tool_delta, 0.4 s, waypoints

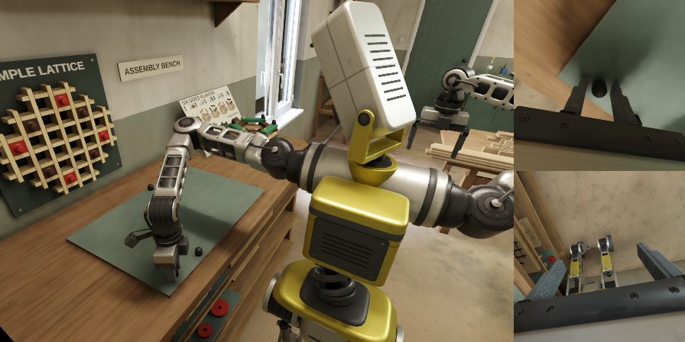R 547 337 763, 0 100 0, 88 0 -47, 110. L -202 606 507, 0 100 0, -3 0 100, 36. Base. Camera 632, 2 49 87, 100 -3 0

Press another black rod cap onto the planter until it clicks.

R500500500 L500500500500500500476 B500500500
